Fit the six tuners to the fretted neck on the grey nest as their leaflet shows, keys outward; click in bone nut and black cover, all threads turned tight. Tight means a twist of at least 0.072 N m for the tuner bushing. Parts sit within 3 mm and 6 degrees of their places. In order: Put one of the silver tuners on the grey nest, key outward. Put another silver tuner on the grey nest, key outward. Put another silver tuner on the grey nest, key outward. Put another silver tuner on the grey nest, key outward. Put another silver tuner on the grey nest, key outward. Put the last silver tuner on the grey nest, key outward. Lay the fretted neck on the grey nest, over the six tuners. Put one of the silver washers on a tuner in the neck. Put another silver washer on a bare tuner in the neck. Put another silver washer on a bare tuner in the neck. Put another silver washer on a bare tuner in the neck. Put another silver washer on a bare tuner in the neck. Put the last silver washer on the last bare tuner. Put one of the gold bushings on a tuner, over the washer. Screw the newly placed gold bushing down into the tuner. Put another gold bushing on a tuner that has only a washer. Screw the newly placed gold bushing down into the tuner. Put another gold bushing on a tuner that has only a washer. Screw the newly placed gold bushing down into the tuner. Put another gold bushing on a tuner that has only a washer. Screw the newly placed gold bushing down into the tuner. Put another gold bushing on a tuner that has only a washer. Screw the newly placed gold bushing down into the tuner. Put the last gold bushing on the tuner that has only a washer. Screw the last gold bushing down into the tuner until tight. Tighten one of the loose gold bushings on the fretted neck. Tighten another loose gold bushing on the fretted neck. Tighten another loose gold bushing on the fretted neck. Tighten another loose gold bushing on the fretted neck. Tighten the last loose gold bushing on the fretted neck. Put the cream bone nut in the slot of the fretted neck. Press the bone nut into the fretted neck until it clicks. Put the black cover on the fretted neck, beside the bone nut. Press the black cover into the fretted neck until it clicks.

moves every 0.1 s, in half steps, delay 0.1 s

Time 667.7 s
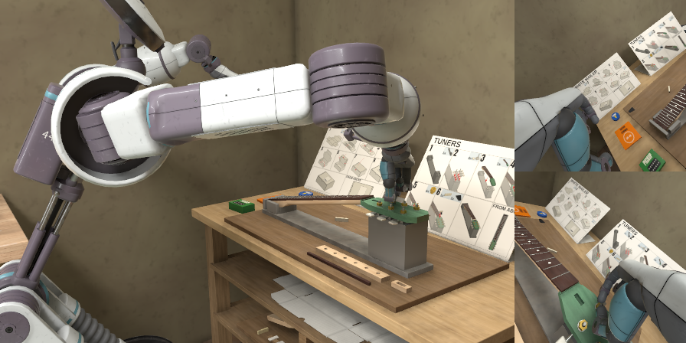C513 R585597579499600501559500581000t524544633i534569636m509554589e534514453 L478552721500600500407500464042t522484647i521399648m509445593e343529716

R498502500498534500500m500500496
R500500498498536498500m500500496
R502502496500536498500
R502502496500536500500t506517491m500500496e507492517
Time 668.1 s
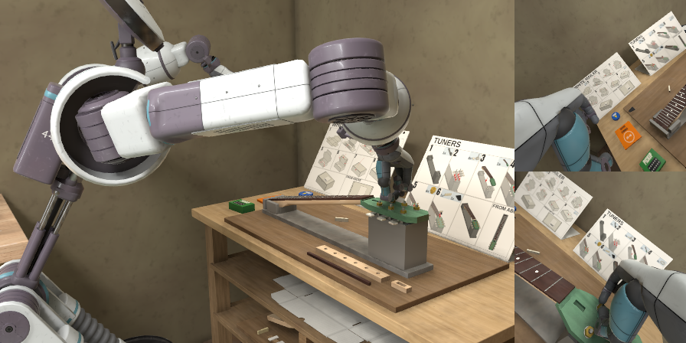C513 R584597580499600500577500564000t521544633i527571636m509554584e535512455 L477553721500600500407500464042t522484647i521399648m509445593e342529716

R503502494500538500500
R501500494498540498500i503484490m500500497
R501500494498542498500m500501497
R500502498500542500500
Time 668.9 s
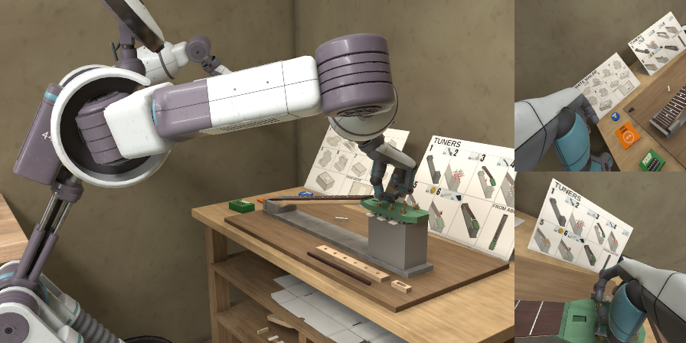C513 R584597579500600501599500514000t522544634i536568636m509555579e538511464 L478552721500600500407500464042t522484647i521399648m509445593e343530716

R502500498498504500500t503501499i501496498m500499500
R500500496500504500500t503500500i509498499m500499500
R498500498500504500500t501499500
Ri502501500
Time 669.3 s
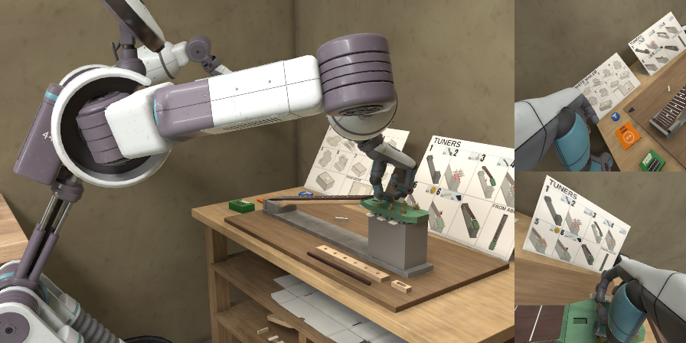C513 R584596579500600501599500511000t524543634i536568636m509555579e539510465 L478552720500600500407500464042t522484647i521399648m509445593e343529716

R500500502500502500500t500498500i502502500
R500500502500504500500t500496500i498507500m500499506
Ri495508500m500498509
Ri493506500m500499509
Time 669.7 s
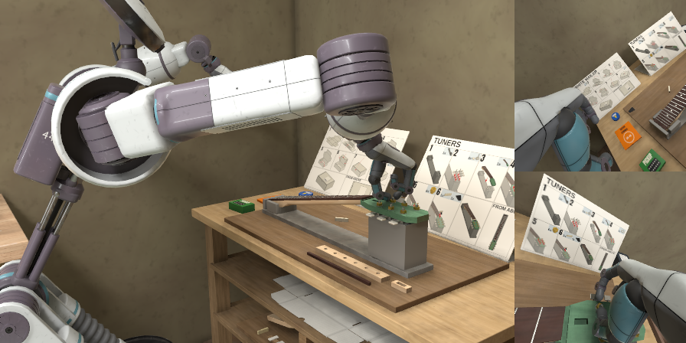C513 R584596579500600501600500509003t523540634i536573636m509554582e539510466 L478552721500600500407500464042t522484647i521399648m509445593e343529716

Ri494502499m500501507
Rm500501505
R500500500500492500500t501500500i497500500
R502502500500472500500
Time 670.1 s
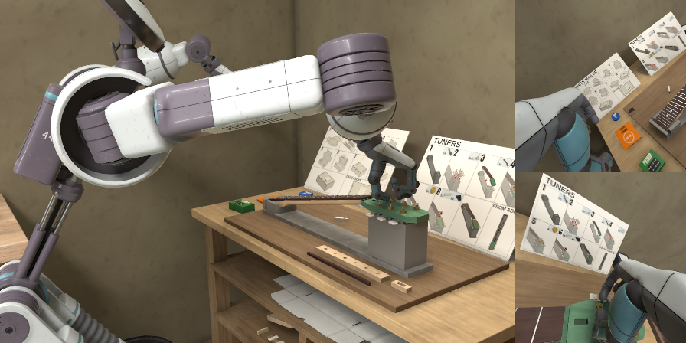C513 R584596579500600501600500509006t523539634i529577635m509554591e539510466 L478552721500600500407500464042t522484647i521399648m509445593e343529716

R502502500500462500500i498500500m500500501
R500500498500476500500e492498479
R500500498t500503500i500497500
Rt499505500i501495500
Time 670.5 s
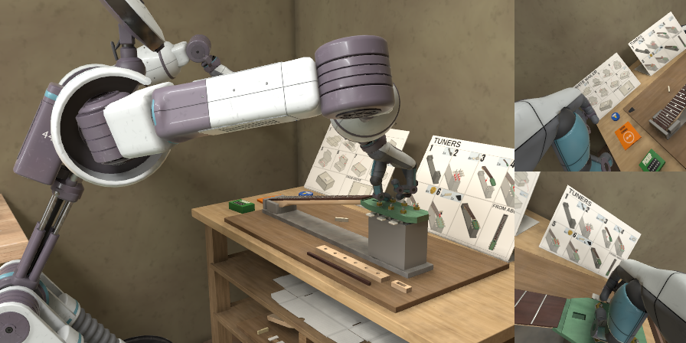C513 R584596579500600500596500528006t525539634i526577635m509554593e538511462 L478552720500600500407500464042t522484647i521399648m509445593e343529716

R500504502502502502500i501495500
R500502500502504500500t500504500i501495500
R500502498500504500500t500503500i500495500
Rt500499499i500499500
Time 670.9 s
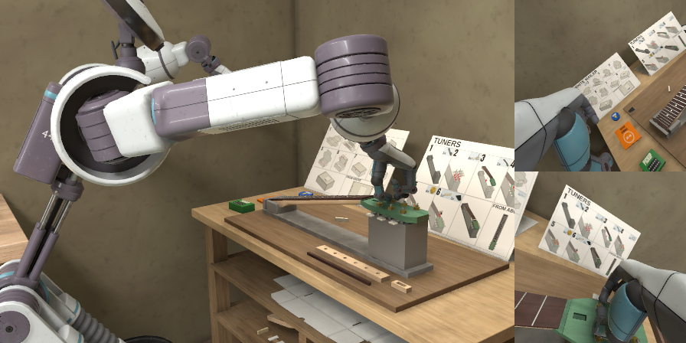C513 R584597579499600501597500526000t524544634i527571636m509554593e538511462 L478553721500600500407500464042t522484647i521399648m509445593e342529716

R500502500500502500500t500504497i501495497m500500499
R500502500500504500500t501510494i502490493m500500496
R498500500500508500500t502515492i503485491
R498500500500520500500m500500496
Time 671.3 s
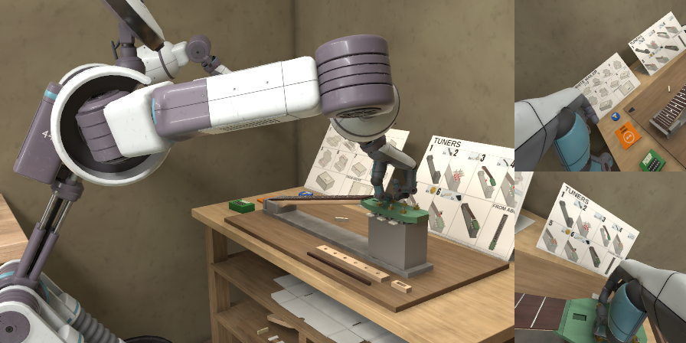C513 R584597579499600500597501523000t524544633i527571636m509554590e538511462 L478552721500600500407500464042t522484647i521399648m509445593e342529716

R498500500500530500500t502516492i502484491m500500496
R498500502500534498500m500500496e511492535
R498500504498534498500m500500496
R498500504498536500500
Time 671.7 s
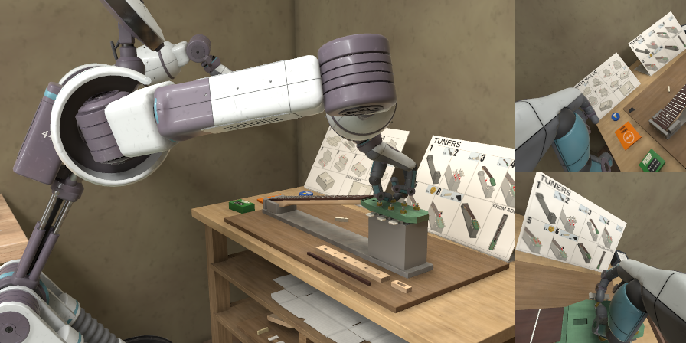C513 R584597578500600501600500502000t525544634i536569636m509554585e540511466 L478552720500600500407500464042t522484647i521399648m509445593e343529716

R498500504498536500500m500500496
R500500504498538500500
R500500504500538500500t505516491m500501497e512496547
R500500502500540500500
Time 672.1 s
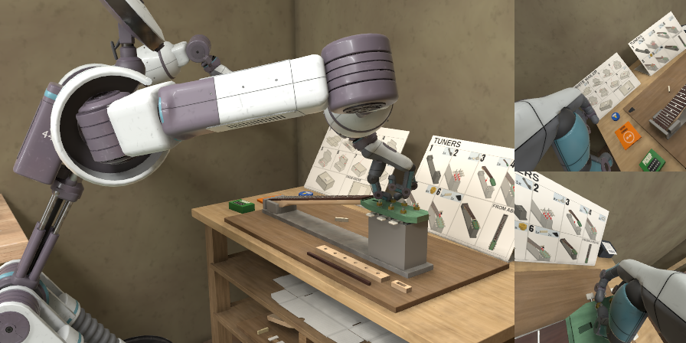C513 R583597579500600501597501475000t522544633i536568636m509554581e542511474 L478552721500600500407500464042t522484647i521399648m509445593e343529716

R500500502498540500500
R500500502498542500500t508516491m500501499e510498545
R500500502498536500500i494486490
R500500500498522500500
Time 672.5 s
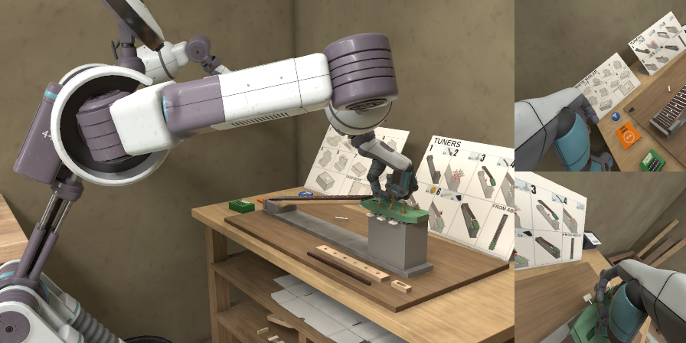C513 R583597579500600501586501448000t521545633i536568636m509556579e544510483 L478552721500600500407500464042t522484647i521399648m509445593e342529716

R500500498498510502500t505510495i495487491
R499500494500504500500t501502499i503497498
R497500492500504500500t500501500i507499500
R499500494500504500500t498500499i507501501
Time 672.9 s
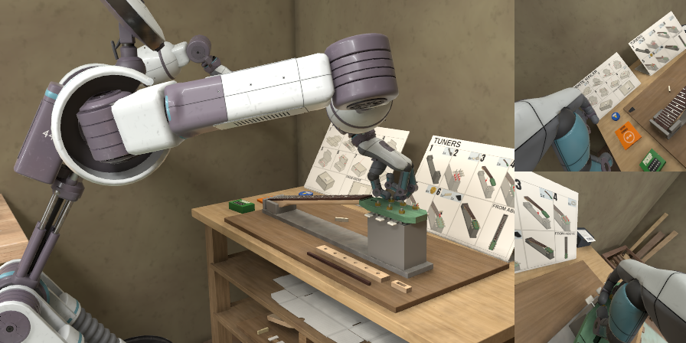C513 R583597580500600501581501442000t523543634i531567634m509556579e545510486 L478553721500600500407500464042t522484647i521399648m509445593e342529716

Rt498499500i503502501
R500500500500502500500
R500500500500504500500t501496500i499506500m500499506
R500500502500502500500t502496500i494507500m500498509
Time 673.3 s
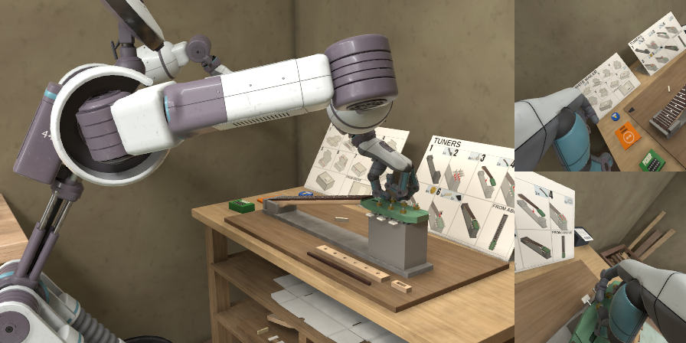C513 R583597579499600500580501440000t521543633i536570636m509556579e545511486 L478552721500600500407500464042t522484647i521399648m509445593e343529716

Rt503498500i494506500m500498509
Ri495503500m500500507
Rt501500500i496501500m500500505
R500498500500484500500
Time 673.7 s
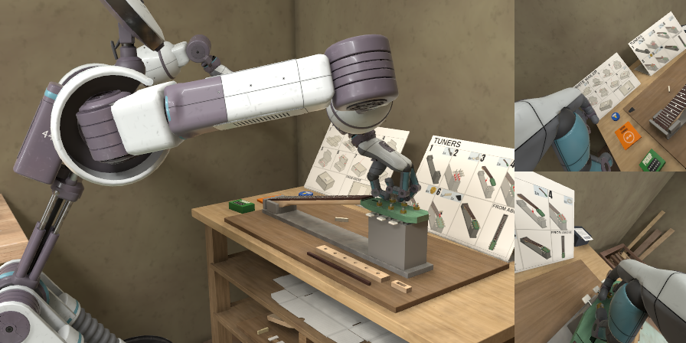C513 R583597579499600500580501440006t524540633i529577636m509554590e545511487 L478552721500600500407500464042t522484647i521399648m509445593e342529716

R502498500500448500500i498500500e488490451
R504500498502416500500
R502500496502404500500e473498399
R503500494502404500500
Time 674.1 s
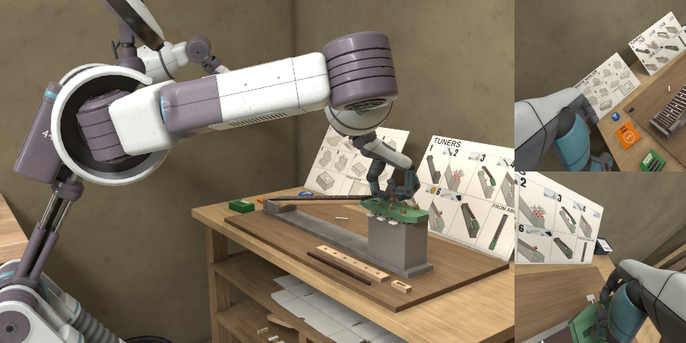C513 R584597579499600500598501478006t524540633i527577636m509554592e543510478 L478553721500600499407500464042t522484647i521399648m509445593e342529716

R504498498504406500500e469512405
R504500500504410500500
R502502500504416500500e474504437
R502502500504424502500e480490460
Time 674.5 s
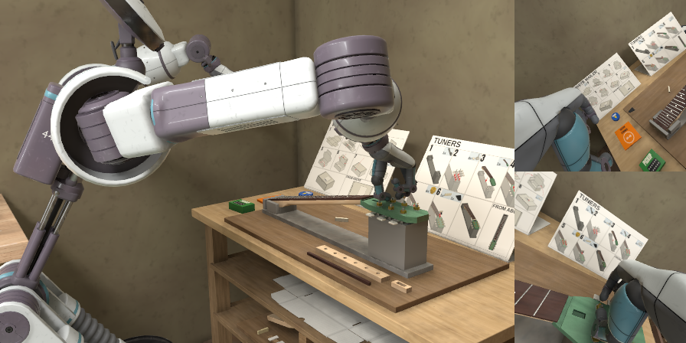C513 R584596579500600499590501544006t524540633i527577636m509554592e537511460 L478552721500600500407500464042t522484647i521399648m509445593e342529716

R502502500504432502500
R504502500504438502500
R502504500504442502500e497510490
R502500502504444500500
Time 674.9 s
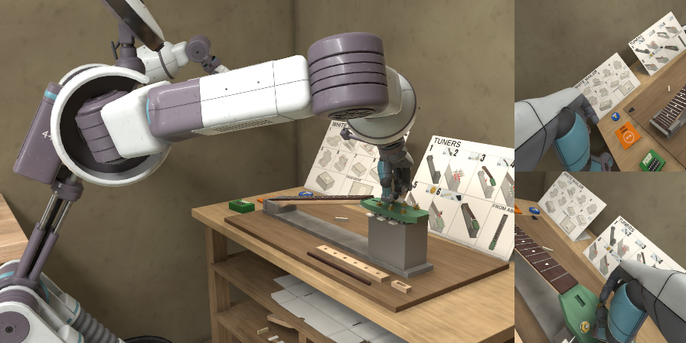C513 R584597579500600499558501581006t524540633i527577636m509554592e534510455 L478553721500600500407500464042t522484647i521399648m509445593e342529716

R502498504502444500500e507552491
R502502502502450502500e509574495
R502504500502470502500
R502502498502490502500t500502500i500498500
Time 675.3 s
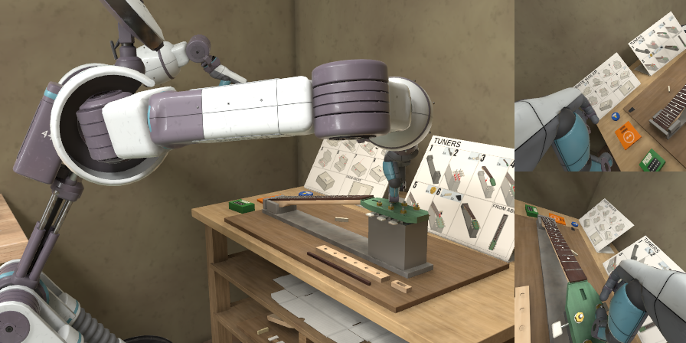C513 R585596580500600500524500597006t524540633i527577636m509554592e535519453 L478552721500600500407500464042t522484647i521399648m509445593e342529716

R498502500t500505500i500495500
R498502500500502500500i500495500
R498500500500504500500t500504500i501495500
Rt501499500i501495500
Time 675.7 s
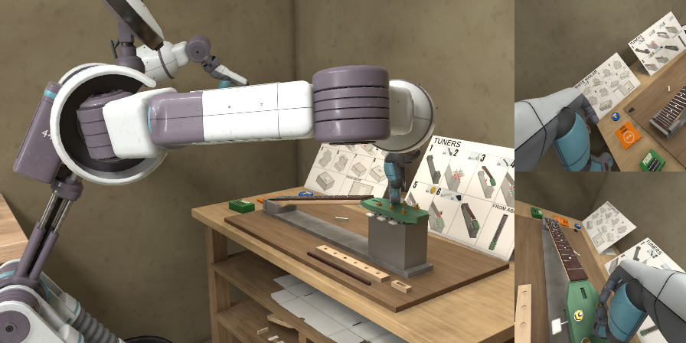C513 R585597580500600500523500597000t524543634i527572636m509554592e535521453 L478552721500600500407500464042t522484647i521399648m509445593e342528716

R500502500500504500500i501495500
R500502500500504500500t500503498i500497498
R498502500500504500500t501510495i501492494m500500497
R498500498500506500500t502516492i503487491m500499496
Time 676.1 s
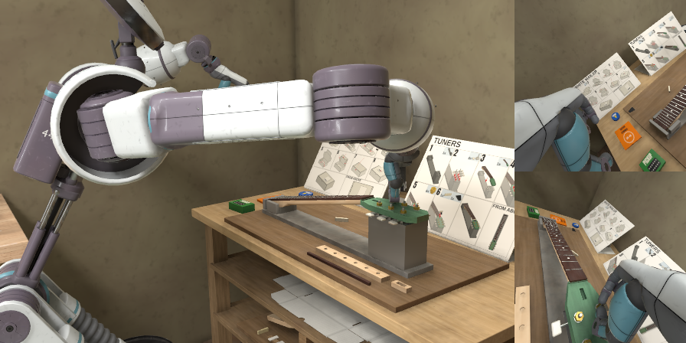C513 R585597580500600501526500597000t524542633i527570636m509554592e535521453 L478553721500600500407500464042t522484647i521399648m509445593e342528716

R500500498500518500500t502516492i503485491m500500496
R498500500500532500500t502516492i502484491m500500496
R496500500500538500500m500500496
R498500500500538500500m500500496
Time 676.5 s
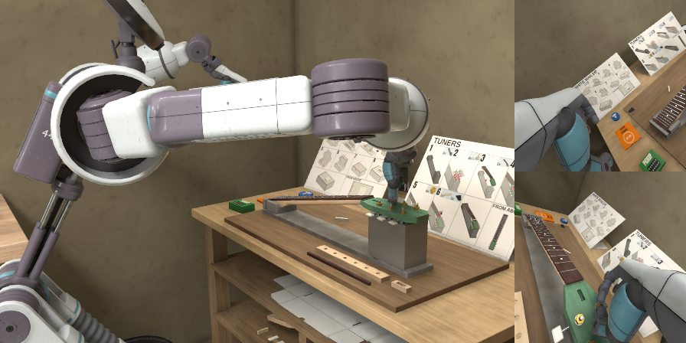C513 R585597580499600501542500591000t524544634i531570636m509554586e535519452 L478552721500600500407500464042t522484647i521399648m509445593e342528716

R500502498498538500500m500500496
R500502498498538500500e501484508
R500502498500538498500t506516491m500500497
R500502498500538498500
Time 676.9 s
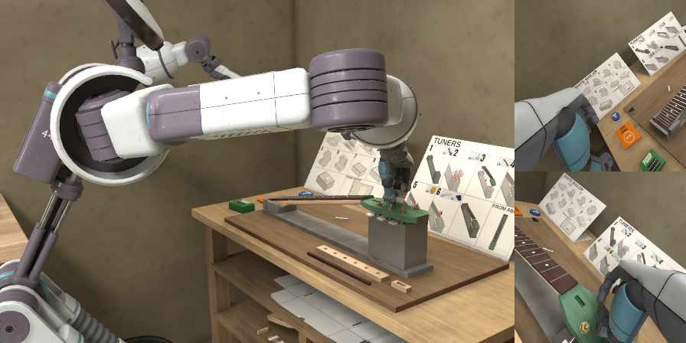C513 R584597580499600500565500576000t520543634i530570636m509554582e534516453 L478553721500600500407500464042t522484647i521399648m509445593e342529716

R500502498500540500500m500501498
R502502496498540500500
R502502496498540500500t509517491m500502498e508494519
R502502496498538500500
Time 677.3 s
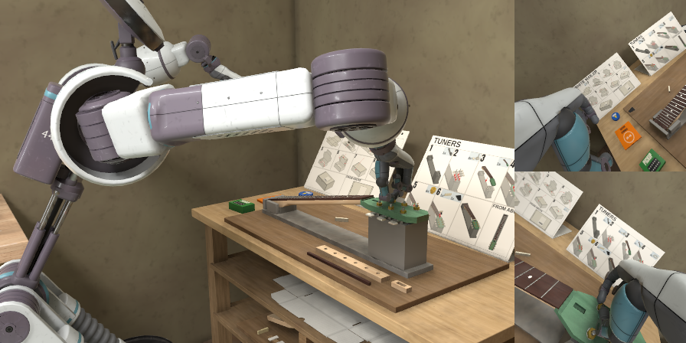C513 R584597580499600501583500555000t519543634i531570636m509555580e535516455 L477552721500600500407500464042t522484647i521399648m509445593e342529716

R502502496500538500500
R503502494500536500500
R503502494498524500500t511517491e507492517
R503502494498512500500t508512494i499488492
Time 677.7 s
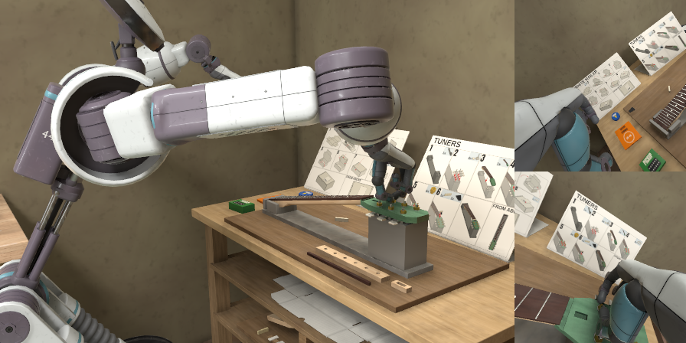C513 R584597580499600501595500533000t519544634i531570636m509556578e537515459 L478553721500600500407500464042t522484647i521399648m509445593e342529716

R503500494t502504498i500497498
R503500492500504500500t498500500i501500500
R503500490500504500500t498499500i501501500
R503500492500504500500i500502500
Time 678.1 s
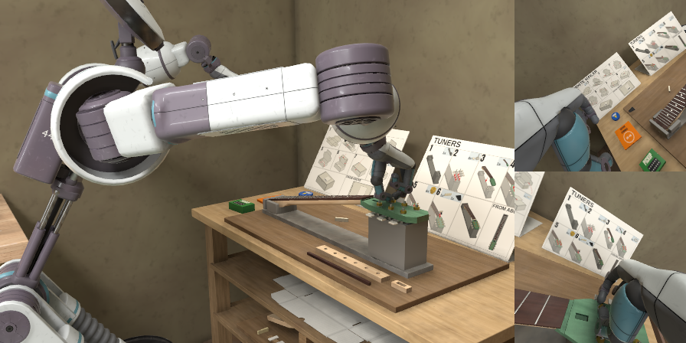C513 R584597580499600501596501529000t520544634i531570636m509556578e538514461 L478553721500600500407500464042t522484647i521399648m509445593e342529716

R503500494500504500500t499498500i500502500
Rt499495500i500504500
Rt502492501i499506500m500499505
Rt504492500i498505499m500499507
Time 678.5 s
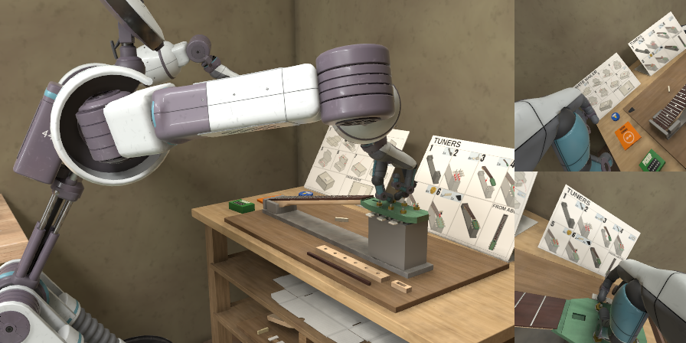C513 R584596579499600501597501526003t518541633i531574636m509556578e538514461 L478552721500600500407500464042t522484647i521399648m509445593e343529716

Rt506495500i497502499m500500507
Rt505498500m499500507
R500500500500492498500t504500500i498500500m499500507
R500500502500460500500t501502500m500499505
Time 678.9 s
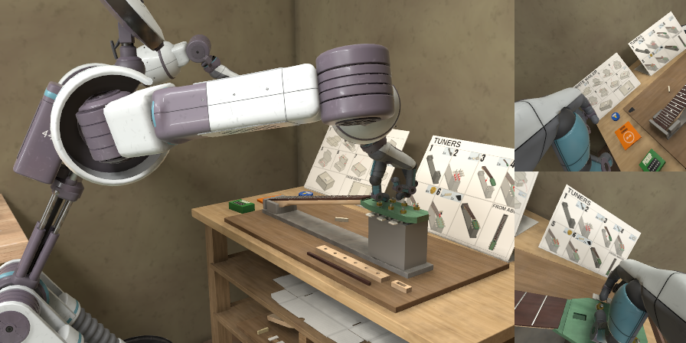C513 R584597579499600501596501527011t525535633i527577635m508555588e538514461 L478552721500600500407500464042t522484647i521399648m509445593e342529716

R502500502500430500500t499503500m500499503e481500462
R504500500502426500500t498503500e481484466
R502502498502432500500t497502500m500500501
R502502500502434502500
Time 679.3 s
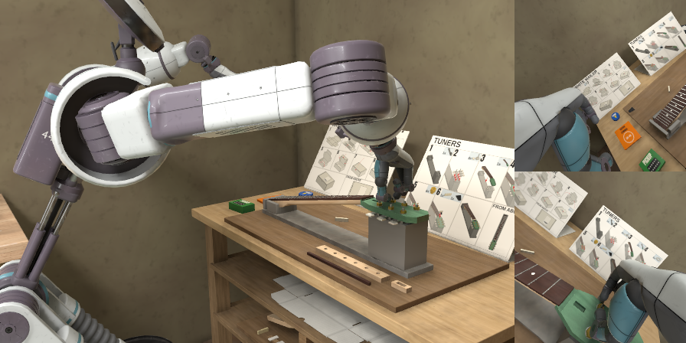C513 R584596579500600499575501566007t525538633i527577635m508554592e535513456 L478552721500600500407500464042t522484647i521399648m509445593e343529716

R504502502502438502500t500501500
R504500504504442500500
R502500504504444500500e505546494 Le500498500
R502500502504462502500e503548492
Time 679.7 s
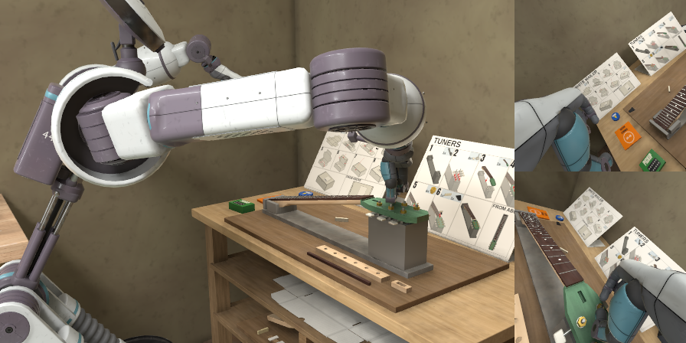C513 R584597580500600500539500592006t524539633i527577635m508554593e535515453 L478553721500600500407500464042t522484647i521399648m509445593e343529716

Rt500501500i500499500e502536496
R500502500500500502500t500504500i500495500
R498502500t500505500
R500496500500502500500i501495500
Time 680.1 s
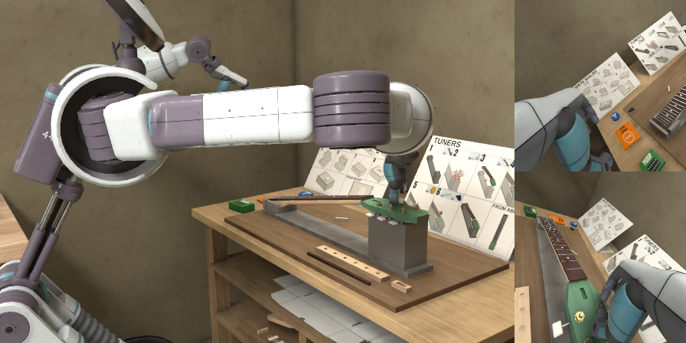C513 R584597580499600500528500596003t524541633i527574636m508554593e535523453 L478553721500600500407500464042t522484647i521399648m509445593e343529716

R500500500500504500500t500499500i501495500
R500500500500504500500i500495500
R500500500500504500500i500495500
Rt501506497i501496497m500500499
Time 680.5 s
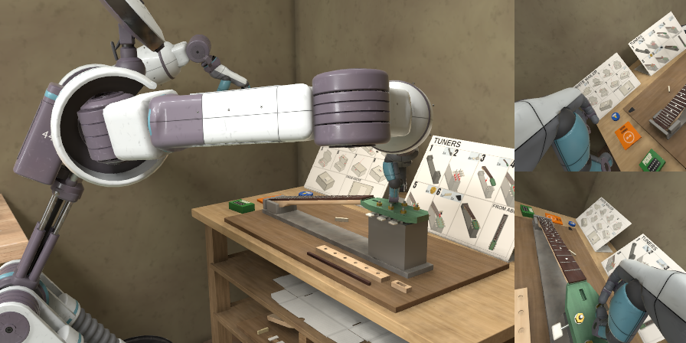C513 R584597580499600500531500595000t524541634i527569636m508554593e535522452 L478552721500600500407500464042t522484647i521399648m509445593e343529716

R498502498500504500500t501512495i502491494m500500496
R498502498500516500500t502517492i503486491
R498500498500530500500i503485491m500500496
R500500498500536500500t503517492i503484490m500500496
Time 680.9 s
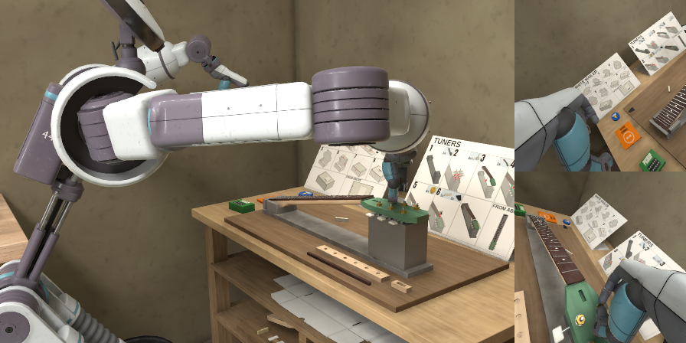C513 R584597580499600501539500592000t523543633i527570636m509554589e535521452 L478552721500600500407500464042t522484647i521399648m509445593e343529716

R500502498500538498500m500500496
R500502498500540498500m500500496
R498502498500538500500e501488506
R498502498498538500500m500500496
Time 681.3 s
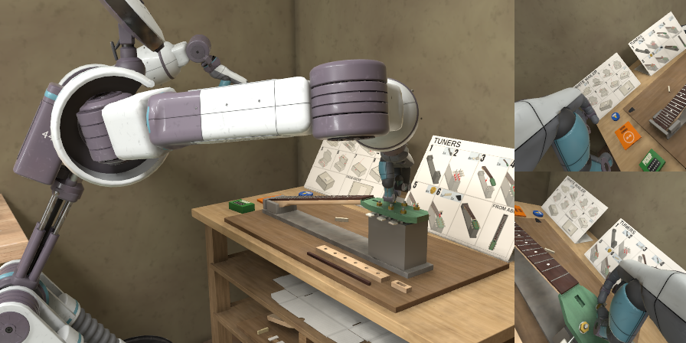C513 R584597580500600501563500578000t522543634i529570636m509554584e534519452 L478552721500600500407500464042t522484647i521399648m509445593e343529716

R498502498498540500500
R498502498500540500500t507517491m500501497
R498502498500538500500
R498502496498538500500e510492521
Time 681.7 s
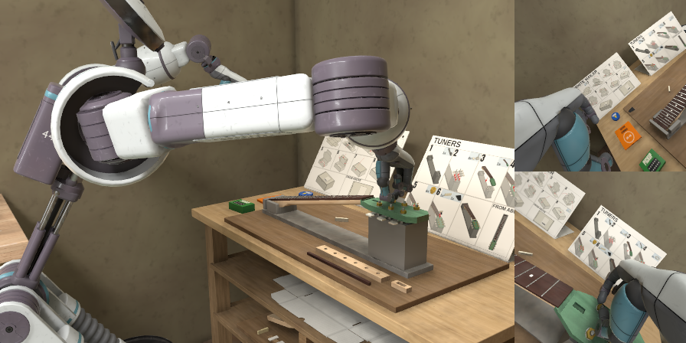C513 R584597579499600501582500558000t519543634i530570636m509555580e535518454 L478553721500600500407500464042t522484647i521399648m509445593e343529716

R498502498498538500500
R496502500498538498500
R496502500498538498500
R496502500498526500500
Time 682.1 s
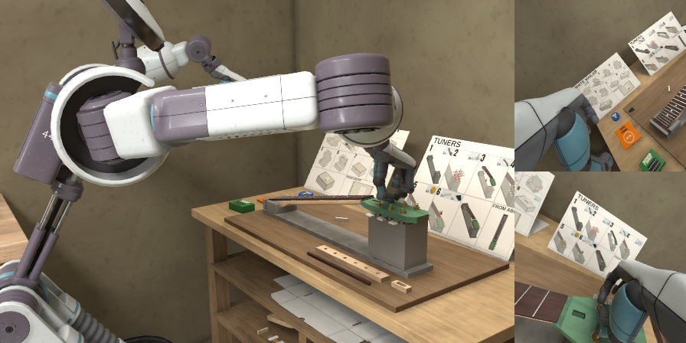C513 R584597579500600501594500533000t519543634i529570636m509555580e537517458 L478553721500600500407500464042t522484647i521399648m509445593e343529716

R498502502500512500500t508513493i501487492m500500499
R498502502500506500500t503505498i500495498
R496500502t499500500i500501500m500500501
R496500504498502498500t499499500i498501500m500500501
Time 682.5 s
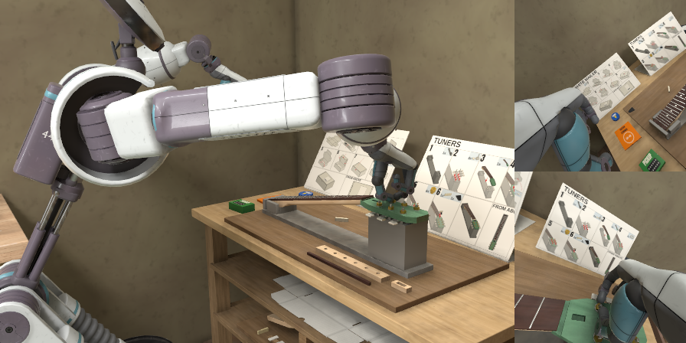C513 R584597579499600501597501524000t520544634i530569636m509555579e538517460 L478552720500600500407500464042t522484647i521399648m509445593e343529716

R498500502498502498500t499498500i499501500
R498500502500504500500t500497500i500502500
Rt500496500i500503500
R500500500500502500500t501494500i499507500m500499503
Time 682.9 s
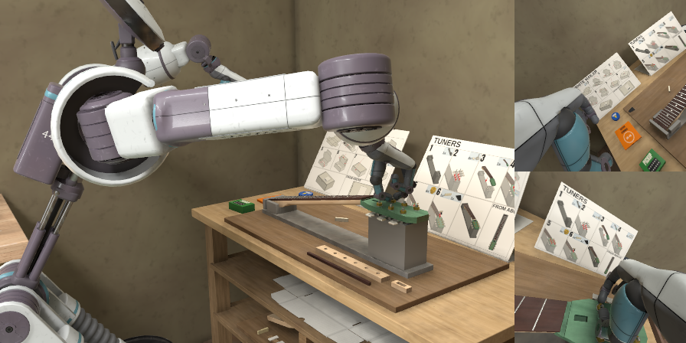C513 R584597579499600501598501521002t519542634i530572636m509555580e539517461 L478553721500600500407500464042t522484647i521399648m509445593e342529716

Rt503497500i498505500m500499507
R500500500t504499500i498503499m500500507
Rt503501500i498500499m500500508
Rt502502500m500500506
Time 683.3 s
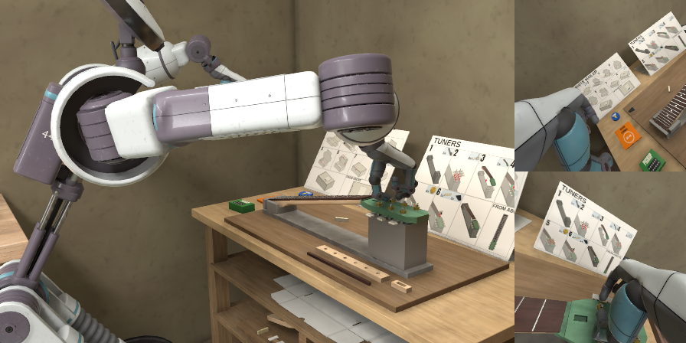C513 R584597579499600500598501521008t523538634i527577636m509555587e539517462 L478552721500600500407500464042t522484647i521399648m509445593e342529716

R496488498500494498500m500500504
R491476493500488498500m500500502e490486479
R479478486502472496500e480492456
R466490479505456494500e470504433
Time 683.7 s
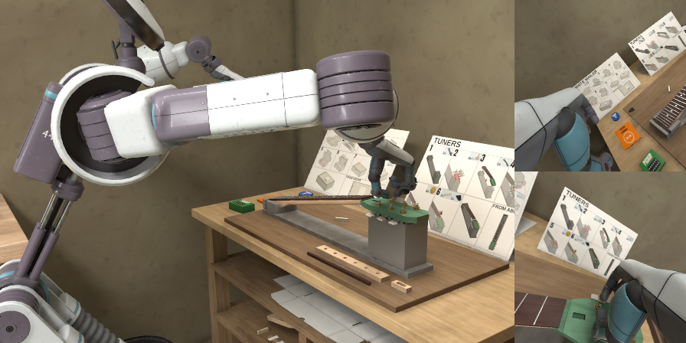C513 R582593578501600501596499527005t524540633i526577635m509554592e538516460 L478552721500600500407500464042t522484647i521399648m509445593e342529716

R460504474505450492500e465514426 Le502510502
R464504477505454492500e464514430
R477516486504468496500e476516456
R490524495502484500500
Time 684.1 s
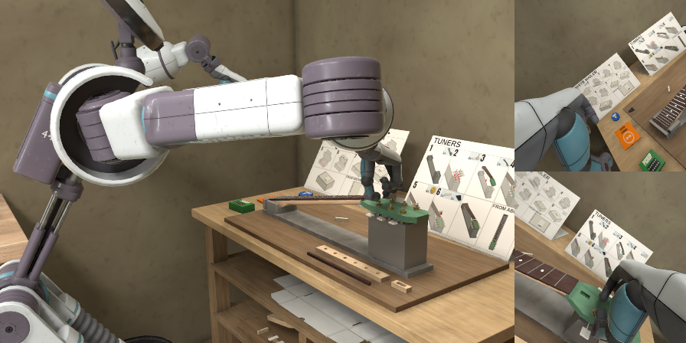C513 R575593574506600504582493557005t524540633i526577635m509554593e531518446 L478552720500600500407500464042t522484647i521399648m509445593e343529716

R496522500
R500510500t500501500i500499500
Rt500505500i500495500
R498500498502502500500
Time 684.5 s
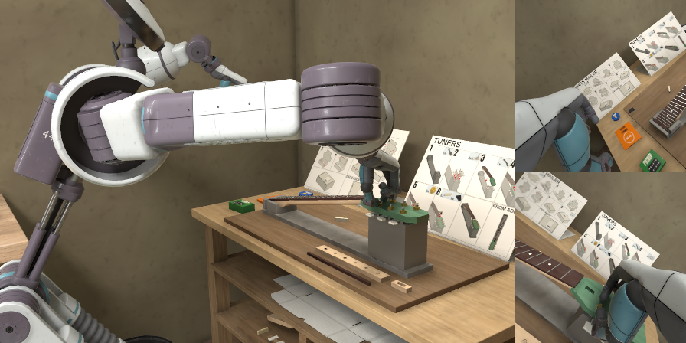C513 R574597574506600504579493561005t524540634i526576635m509554593e530520444 L478553721500600500407500464042t522484647i521399648m509445593e343530716

R500500500502504500500t500504500i500495500
R500500500500504500500t500498499i500495500
R500502500498504500500i500495500
R500502500t501502498i501498498
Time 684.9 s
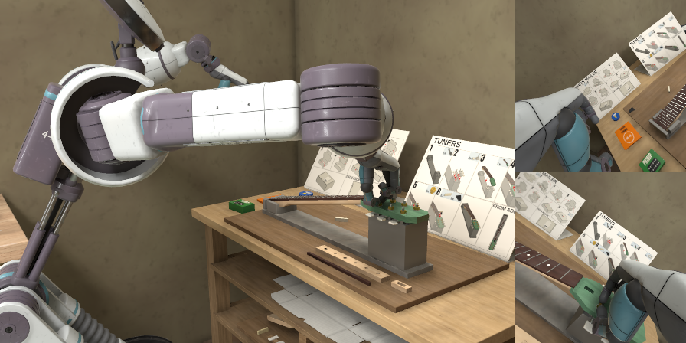C513 R574597573506600505581492559000t524542633i527571636m509554593e530520444 L478552721500600500407500464042t522484647i521399648m509445593e343530716

R500502500500504500500t501509496i501493495m500500497
R498500500500504500500t502515494i503488492m500499496
R498500500500514500500t502516493i503486491m500500496
R498500500500526500500t502516493i503485491m500500496
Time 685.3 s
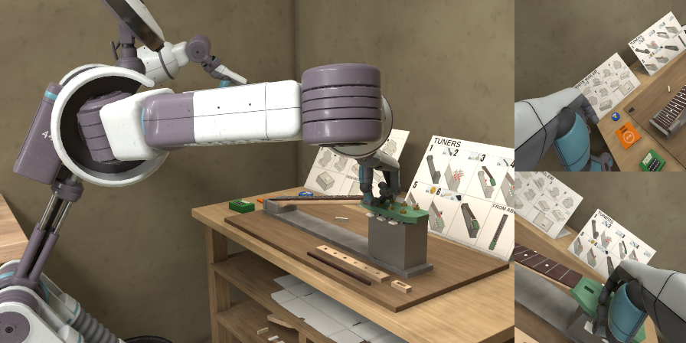C513 R574597573506600504583493556000t524543633i528571636m509554589e530520444 L478552721500600500407500464042t522484647i521399648m509445593e343530716

R498500500500534500500i502484491m500500496e514494525
R498500502500534500500m500500496
R498500504498536498500m500500496
R498500504498536498500t503516492m500500496
